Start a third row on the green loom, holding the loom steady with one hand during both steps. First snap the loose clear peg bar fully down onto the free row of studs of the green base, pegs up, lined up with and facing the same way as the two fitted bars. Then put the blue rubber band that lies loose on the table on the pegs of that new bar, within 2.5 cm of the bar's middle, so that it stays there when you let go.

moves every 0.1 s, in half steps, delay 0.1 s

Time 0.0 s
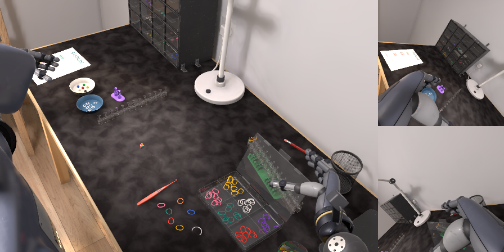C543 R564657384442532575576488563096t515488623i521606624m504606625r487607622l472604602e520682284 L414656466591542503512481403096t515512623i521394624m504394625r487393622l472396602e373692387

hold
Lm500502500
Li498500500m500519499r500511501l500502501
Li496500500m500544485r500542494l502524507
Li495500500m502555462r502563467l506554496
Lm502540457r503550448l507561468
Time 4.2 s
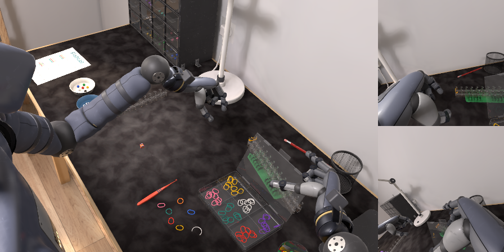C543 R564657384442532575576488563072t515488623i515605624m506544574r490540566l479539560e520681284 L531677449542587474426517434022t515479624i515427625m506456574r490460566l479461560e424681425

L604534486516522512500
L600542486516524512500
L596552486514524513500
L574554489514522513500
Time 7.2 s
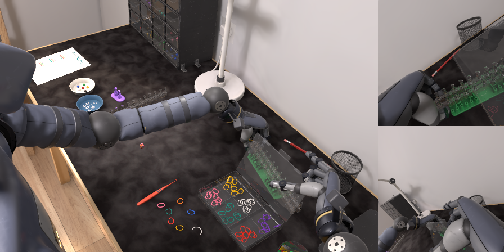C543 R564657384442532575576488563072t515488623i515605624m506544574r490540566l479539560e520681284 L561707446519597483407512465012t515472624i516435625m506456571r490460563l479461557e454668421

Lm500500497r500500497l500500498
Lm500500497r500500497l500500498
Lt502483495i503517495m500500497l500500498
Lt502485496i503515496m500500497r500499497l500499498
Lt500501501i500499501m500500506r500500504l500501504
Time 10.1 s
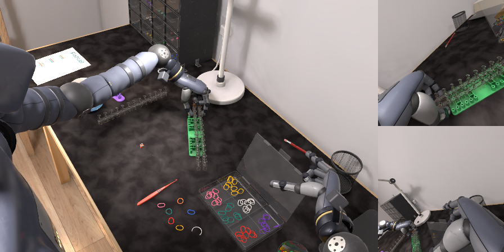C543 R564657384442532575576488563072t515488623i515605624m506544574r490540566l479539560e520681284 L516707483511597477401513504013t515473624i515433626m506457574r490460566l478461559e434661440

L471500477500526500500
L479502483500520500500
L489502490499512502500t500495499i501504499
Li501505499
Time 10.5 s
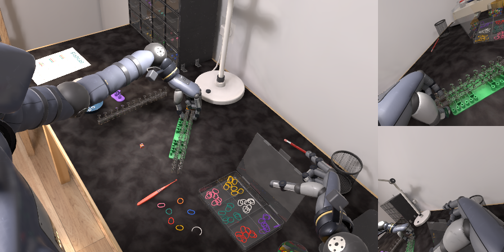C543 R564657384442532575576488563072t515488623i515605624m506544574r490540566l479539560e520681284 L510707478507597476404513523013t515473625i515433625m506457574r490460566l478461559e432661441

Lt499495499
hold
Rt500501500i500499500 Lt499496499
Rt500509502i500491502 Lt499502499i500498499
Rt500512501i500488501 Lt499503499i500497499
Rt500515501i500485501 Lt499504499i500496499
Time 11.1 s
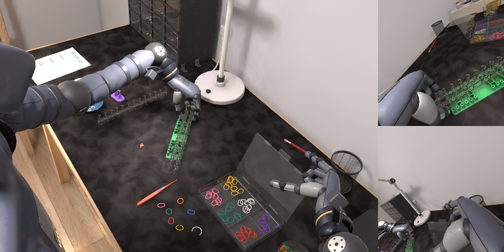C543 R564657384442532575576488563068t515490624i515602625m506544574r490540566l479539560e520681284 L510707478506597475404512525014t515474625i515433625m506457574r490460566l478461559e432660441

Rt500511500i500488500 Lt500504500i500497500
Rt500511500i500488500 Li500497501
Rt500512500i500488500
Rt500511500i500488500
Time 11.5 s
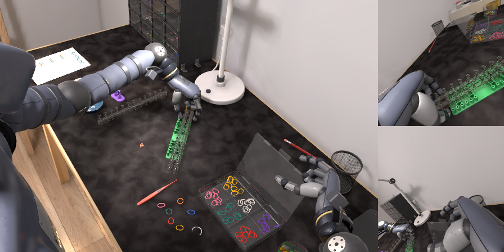C543 R564657384442532575576488563043t515507625i516585625m506544574r490540566l479539560e520681284 L510707478506597475404512525020t515478624i515428625m506457574r490460566l478461559e432660441

Rt500510500i500488500
Rt500509500i500490500
Rt500509500i500495500
Rt500504499i500493499l500500499
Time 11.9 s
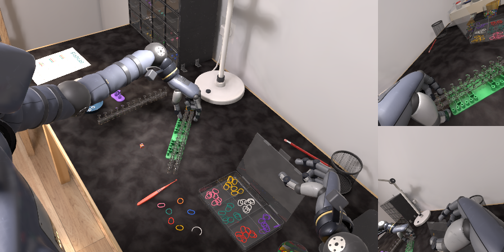C543 R564657384442532575576488563022t515520625i516570626m506543574r490540566l479539560e520681284 L510707478506597475404512525021t515478624i515427625m506457574r490460566l478461559e432660441

Rt502520494i503477493m500500498r500500497l500500498
Rt500504499i500496499m501500500r500500499l500500499
Rt501515496i501488496m500500498r500500498l500500499
Rt499492503i498513504m500500501r500500502l500500501 L498498499
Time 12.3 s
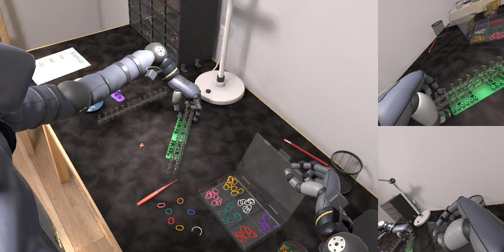C543 R564657384442532575576488563000t516534622i517554622m506543573r490540565l479539558e520681284 L510707478506597475404512525021t515478624i515427625m506457574r490460566l478461559e432660441

Rm500500501 L498496499
Ri498511503 L500488500
Ri499504500 L500476500
R492498507502496496500t500499500 L500462500
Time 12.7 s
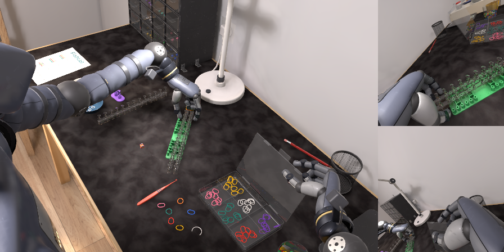C543 R564657384442532575576488563012t515528624i515566626m506544574r490540566l479539559e520681284 L509706478506597475404512525021t515478624i515427625m506457574r490460566l478461559e432660441

R479496521503492488500 L498452499
R470498530504490482500 L497454501501490498500
R466504533504488482500 L493462501501476498500
R466506533504488482500 L487472500501466498500
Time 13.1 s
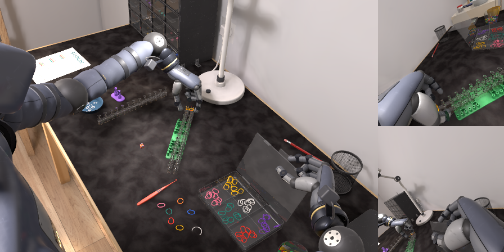C543 R561657388441534573572481567013t515527624i515567625m506544574r490540566l479539559e520682287 L510697478507597476403512522021t515478624i515427625m506457574r490460566l478461559e429660442

R467508531504488482500 L484474501504462497500t501499500i500501500
R469510532504488482500 L481476502504462497500t501495500i500505500
R469510532504490482500 L477478502504462497500t500495500
R469510532504490482500 L476482504503464499500i500505500
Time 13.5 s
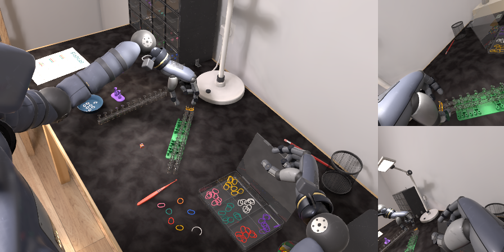C543 R554659394440540569562470572013t515527624i515567625m506544574r490540566l479539559e519682291 L506691478514597481401514496019t515477624i515429625m506457574r490460566l478461559e417667441

R467512531504488482500 L474484503503464499500t500501500i500501500
R467512531504488482500e507494508 L473486505503462499500t500495499i500506498m500500499r500500499
R467514531504488482500e511492505 L471488504503462499500t500498500i500502500m500499500r500500501e453510491
R470514530504488482500e507492508 L472488502503462499500t500495499i500506499m500500499r500500499
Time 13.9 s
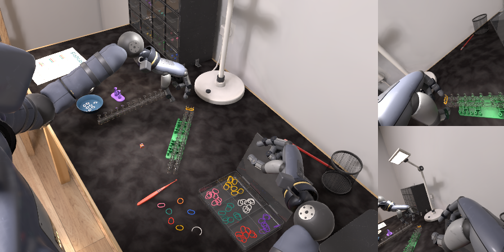C543 R547662401440546565551460576013t515527624i515567625m506544574r490540566l479539559e518682295 L501687480519597488406515470013t515474624i515434625m506457574r490460566l478461559e407671438

R469512532506488483500e508490511 L472488502504462500500t501489497i502512497m500500497r500500497l501499498
R469512532504488482500e513488506 L473490505504464500500t500502500i500499500m500500501r500499500l501500500
R470516530504488482500e514486507 L473492505504464502500t500497500i500502500m499500500r500499500
R470514530504490482500e507490512 L471492504502462501500t499506502i498492502m500500502r500500502
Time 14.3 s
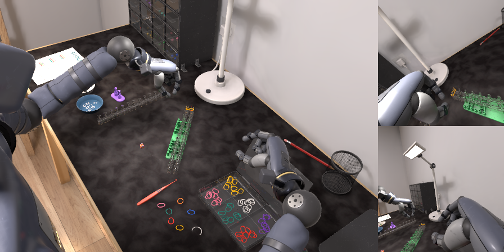C543 R540665408441552561538452579013t515527624i515567625m506544574r490540566l479539559e521679297 L495685481522597497418517445001t516466622i517442623m507457572r490460564l479461558e399673436

R470516530504490482500e499494521 L471492504504462502500m500500501l500500501
R467514531504488482500 L471494504504462502500
R468516529504488482500 L473494505504464502500
R468516529504488482500 L473496505504464502500
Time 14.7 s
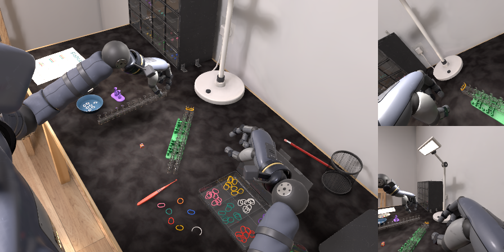C543 R534669414443558558525445580013t515527624i515567625m506544574r490540566l479539559e521678301 L489683482521598506436518425010t515471624i515435625m506457574r490460566l479461560e397676433

R470516530504488482500 L471496504503462504500
R470516530506488483500 L471498504503462504500
R468516529504488482500 L473498505503462504500
R468518529504490482500 L473500505503464504500
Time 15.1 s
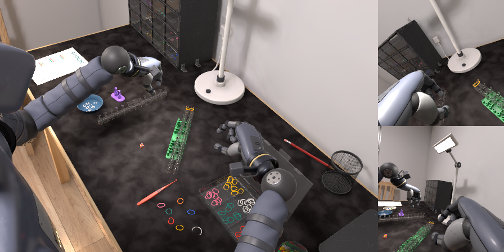C543 R527672421446564555510440579013t515527624i515567625m506544574r490540566l479539559e519677307 L483682484517598513459519411011t515471624i515435625m506456574r490460566l479461560e398679430

R470518530504490482500 L473498505503464504500
R471520528504488482500 L471500504503462504500
R471520528504488482500 L473502505503462504500
R471520528504488482500 L472504507503464504500
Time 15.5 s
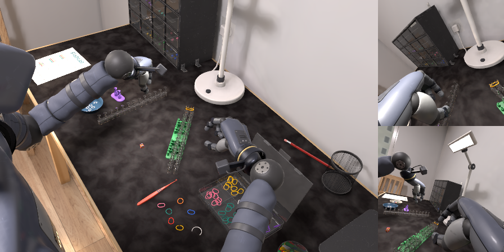C543 R521677427450569553495437578013t515527624i515567625m506544574r490540566l479539559e517675314 L477682485511598519485521403011t515471624i515435625m506456574r490460566l479461560e401681428

R469520527504488482500e497488525 L472506507500464504500
R469522527505488480500e503484521 L475508506500462504500
R472524526504490482500e507480519 L475508506502462505500
R472524526504490482500e505480522 L476512504502462505500
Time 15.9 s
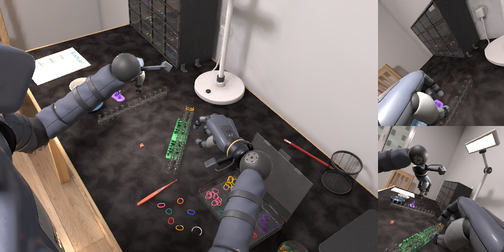C543 R515681433456574551479436574013t515527624i515567625m506544574r490540566l479539559e516673319 L470683487503598522512521403011t515471624i515435625m506456574r490460566l479461560e406682427

R473526525504488482500e502480523 L478516505500462504500
R475530524504488482500e499480524 L480518506501462503500
R478530523506488483500e499480526 L482522505500464504500
R480534519506488483500e498482523 L488524503500464504500e537504489
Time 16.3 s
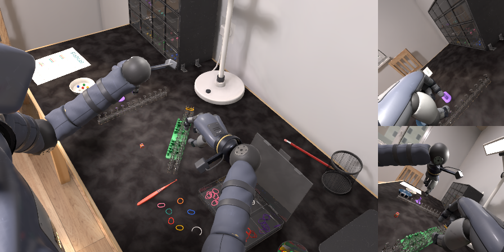C543 R509687439461578549465438570013t515527624i515567625m506544574r490540566l479539559e517668324 L465687488494597522538523410011t515471624i515435625m506456574r490460566l479461560e411682427

R484538515504488482500e496482522 L494526504500464504500e554510475
R489530508502492486500e495488515 L497522501500472504500e548510474
Re497496505
hold
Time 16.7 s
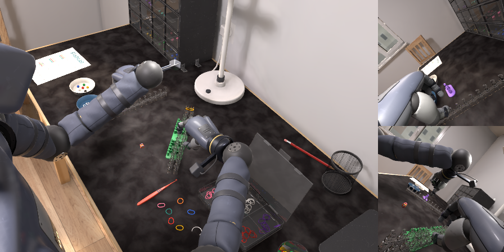C543 R506695442467581549452441565013t515527624i515567625m506544574r490540566l479539559e516665329 L463692488486597519558524422011t515471624i515435625m506456574r490460566l479461560e420684423

hold
R500502500 L500502500
R499520502e498498504 L501516503e507510486
R499536502e496496509 L500532504e512518470
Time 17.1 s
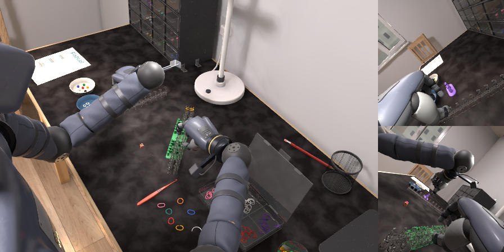C543 R506695442468581549451441565013t515527624i515567625m506544574r490540566l479539559e516665329 L463692488485597520559525423011t515471624i515435625m506456574r490460566l479461560e421684422

R499538502e493496510 L498540504e515520465
R500534500e494496508 L499540502e512518466
R500528500e496496509 L500538500
R501524498e495496506 L500538500
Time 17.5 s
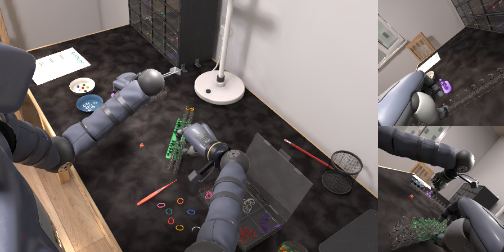C543 R505703442467581549451441565013t515527624i515567625m506544574r490540566l479539559e515664331 L463700489485597519559524423011t515471624i515435625m506456574r490460566l479461560e424688416

R500516500e495498506 L500530500
R500512500e497498505 L500522500
R500512500e498498504 L500512500
Rt500496501
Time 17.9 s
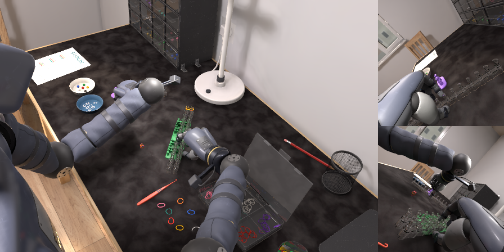C543 R506706442468581549451441564010t515530624i515566625m506544574r490540566l479539559e514663332 L463706489485597520559525423011t515471624i515435625m506456574r490460566l479461560e423689413

R497508501t499494501
Rt499498501i500497500
Rt500499500r500500499
Rt500504499i501493498m500500498r500500497l500500498
Rt501507498i502490497m500500497l501500497
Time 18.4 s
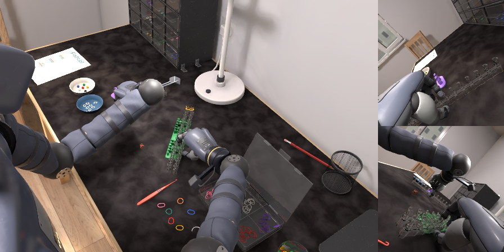C543 R506706442468581549451441565007t515532623i515565625m506543574r490540566l479539559e514663332 L463707489485597520559525423011t515471624i515435625m506456574r490460566l479461560e423689413

Rt500504499i501493498m500500497r500500497
Rt500502500i500496499m500500497r500500497l501501497
Rm500500497r500500497
Ri501496499m500500497
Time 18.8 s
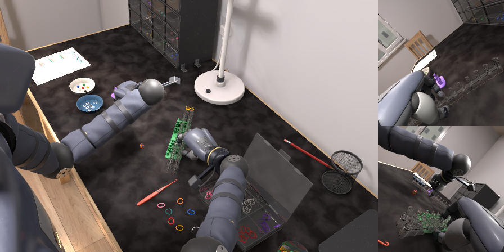C543 R506707442467581549451441564005t515533623i515563625m507544571r490540562l479539556e514663332 L463707489485597520559525423011t515471624i515435625m506456574r490460566l479461560e423689413

Rt501503500i501495499m500500497r500501498l500501499
hold
hold
L502502501t500497500i500502500
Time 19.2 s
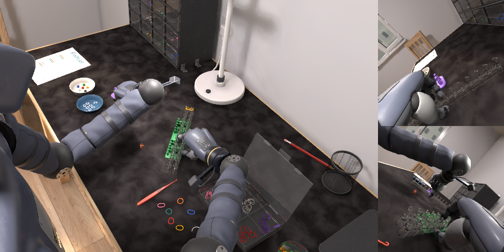C543 R506707442467581549451441564005t515534623i515564625m507544567r491541560l479541554e514663332 L463707489485597520559525423011t515471624i515435625m506456574r490460566l479461560e423689413

L501504503t501490498i501509498m500500498r500500498l500500498
Lt500495500i500504500m499500500r500501500l500500499
Li500503501m500500501r500500501l500500501
L500500500t500502500i500499500m500500501r500500501l500500501
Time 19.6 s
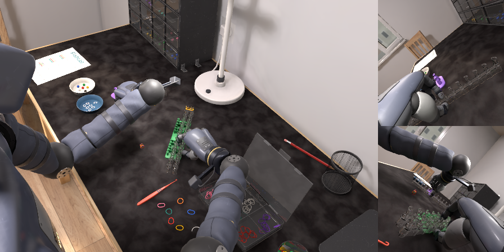C543 R506707442467581549451441564005t515534623i515564625m507544567r491541560l479541554e514663332 L463707489485597520558525423002t515466624i516440625m506457574r490460565l479461559e423689413

Lt501489497i502512496m500500498r500499498l500500499
Lt502478492i504522491m500500497r500500497l501500497
Lt500500501i500499500m500500501r500500501l501500500
Lt501491497i501508497m500500499r500500499l501500500
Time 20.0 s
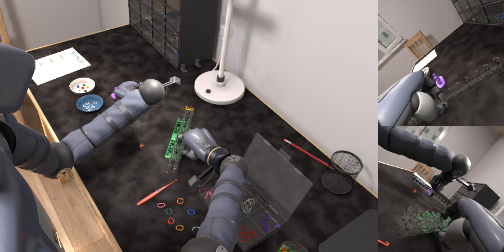C543 R506707442467581549451441564005t515534623i515564625m507544567r491541560l479541554e514663332 L463707489485597520559525423000t515464623i516443624m506456572r490460564l479461558e423689413

Lt502481492i503518492m500500497r500499498l500499498
Lt503476489i504523489m500500497r500500497l500500497
Lm500500497r500500497l501500497
Lt503477490i505524489m500500497r500500497l501499498
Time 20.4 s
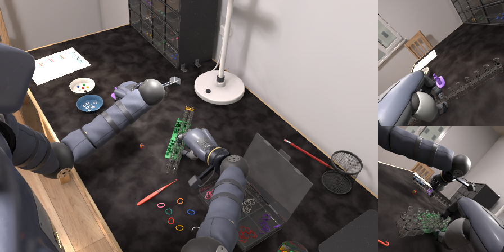C543 R506707442467581549451441564005t515534623i515564625m507544567r491541560l479541554e514663332 L463707489485597520559525423000t515463623i517443624m506456571r490460562l479461556e423689413

L500498500m500500497l501499498
L500488500m500500497r500500497l500500498
L502474501m500500497r500499497l500500498
L502448501e529496494
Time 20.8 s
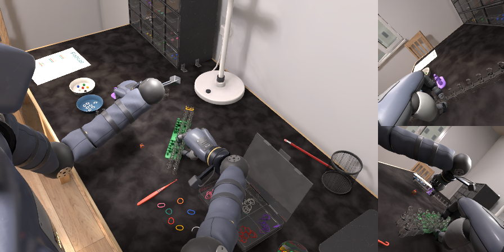C543 R506707442467581549451441564005t515534623i515564625m507544567r491541560l479541554e514663332 L463706489485597519558525423000t514463623i516443624m506456567r490460559l479460553e423689413

L500428500t505477490m500500497r499499498l500499499e548496483
L500450500e537496487
L500482500
L499500502500500500500m500499499r500499499l500499499
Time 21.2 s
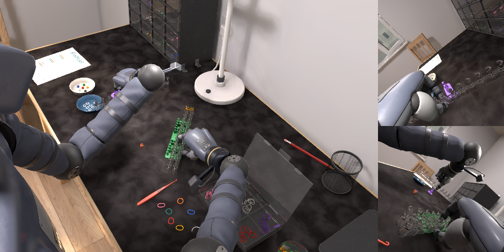C543 R506707442467581549451441564005t515534623i515564625m507544567r491541560l479541554e514663332 L463695489485597519558524423000t515463623i516443624m506456564r490459557l479459552e430688412

hold
L500500500500502500500
R498506499502500501500 L499498497500516500500
L497498496500530500500
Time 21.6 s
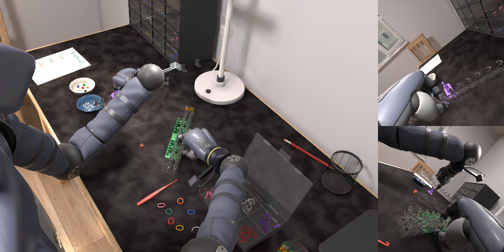C543 R506707442467580550451441564005t515534623i516564625m507544567r491541560l479541554e514663332 L463695489486597520557524422000t515463623i516443624m507455563r490458556l478458551e430688411

R498506499503500504500 L495496496503538499500
R500506500503500504500e498496504 L495496496503540499500
R498508499503500504500t501504499i501493498e501496503 L495496493502540501500
R501508498503500504500t501504499i501491498r499501499l500500499e499498502 L497494492500540500500
